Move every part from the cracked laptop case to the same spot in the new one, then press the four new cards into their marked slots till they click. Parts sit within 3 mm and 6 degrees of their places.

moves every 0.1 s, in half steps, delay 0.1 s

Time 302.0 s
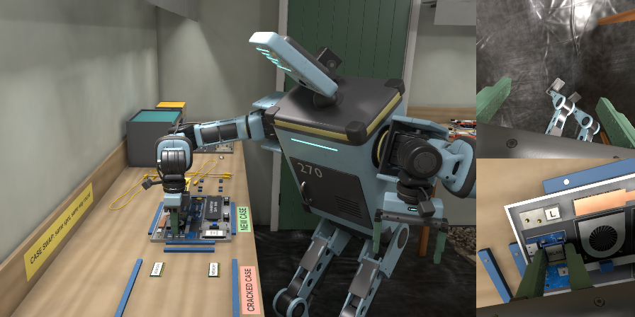C516 R453645542500600500496500600025e449592619 L590614453500600500406500533110e666574455

R500500500501500502504
R500498500500500500500
R500490500
R500488500
R497490500
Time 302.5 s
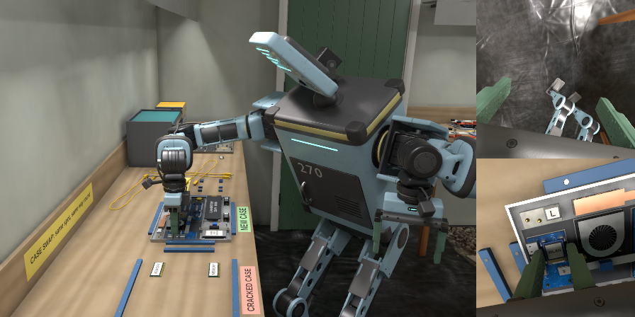C516 R453645542500600501496499600029e449592618 L590614453500600500406500533110e666574455

hold
R497498500
R500500500500500500471
hold
R500500500
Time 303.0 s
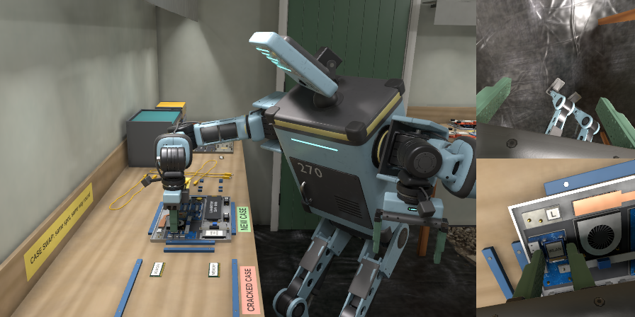C516 R453643542500600501497499600024e449591618 L590614453500600500406500533110e666574455

hold
hold
R500506500
R500512500
R500514500
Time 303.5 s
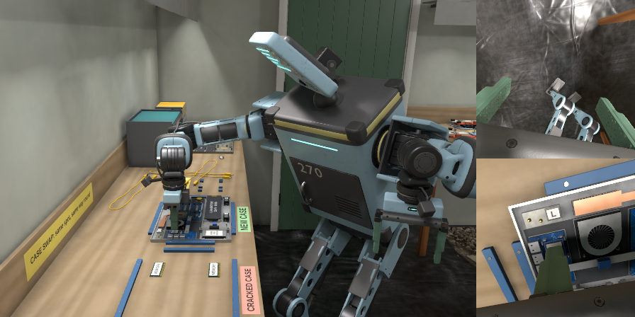C516 R453644542500600501497499600000e449592618 L590614453500600500406500533110e666574455

R500512500
R500508500
hold
hold
R500510500
R500516500e500498500
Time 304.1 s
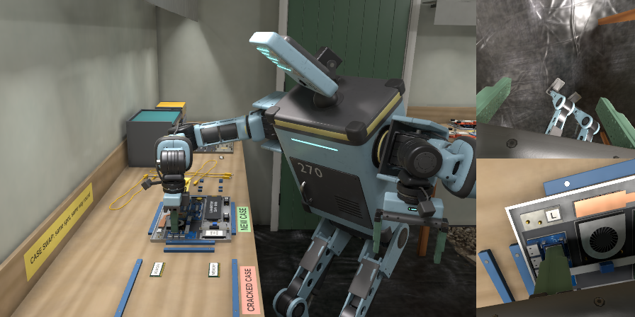C516 R453646542500600501497499600000e449592618 L590614453500600500406500533110e666574455

R500522500
R500526500
R500530500
R500532500
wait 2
R500520500
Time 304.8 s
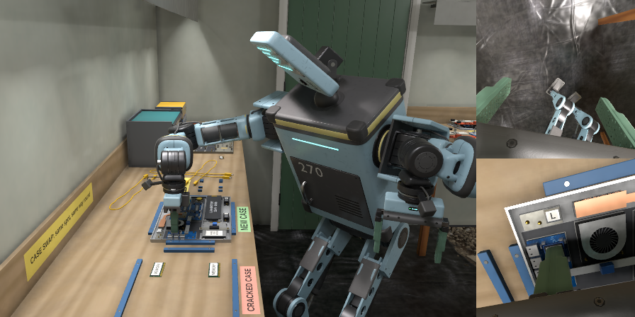C516 R453646542499600500497500600000e449592619 L591614453500600500406500534110e666574455

R500510500
R500496500
R500482500
R500462500
R498452507
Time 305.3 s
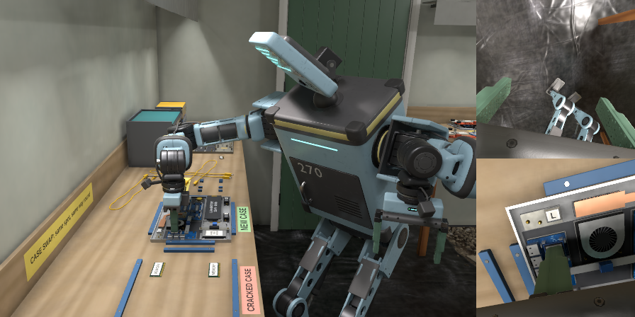C516 R453644542500600501496499600000e449591618 L590614453500600500406500533110e666574455

R487460537500492500500
R474472572500484500529
R467484594500480500500
R468490598502480499500
R469490600502480499500e524476596
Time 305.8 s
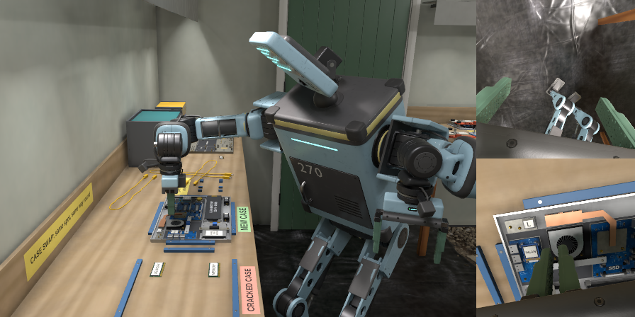C516 R448635555499600500487499599016e450587632 L590614453500600500406500534110e666574455

R471492601500478500500
R472492603500478500500
R475492603500478500500
R480492603503478500500
R480494603503478500500
